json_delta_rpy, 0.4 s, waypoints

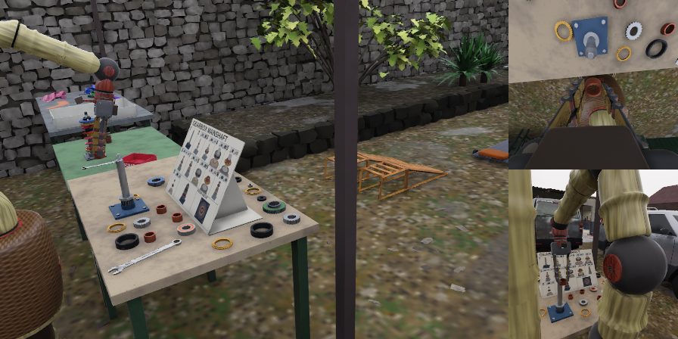R 414 40 257, -27 0 -96, 0 -100 0, 35. Base. Camera 319 -1499 670, 38 86 -35, 90 -43 -7

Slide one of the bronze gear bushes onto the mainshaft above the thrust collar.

{"arm": {"position": {"x": 62.6, "y": 1.1, "z": 12.7}, "rotation": {"roll": 0.0, "pitch": -0.1, "yaw": 0.0}, "grip": 0.00}}
